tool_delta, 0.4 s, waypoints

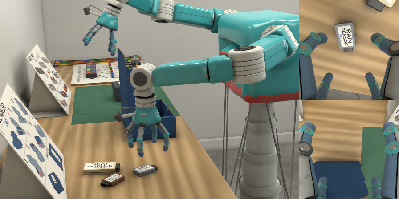R -202 248 1740, -41 91 -8, 50 30 81, 126, tips 0 -73 123, 73 0 123, 0 73 123, -72 0 123. L -26 492 1306, 0 100 1, -94 0 35, 93, tips 0 53 123, 53 0 123, 0 -53 123, -53 0 123. Base. Camera 1372, -1 26 97, 100 4 0

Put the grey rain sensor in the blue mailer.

R500500500t500500500i500500500m500500500r500500500 L524505507500501481501t500500500i500500500m500500500r500500500 B500500500
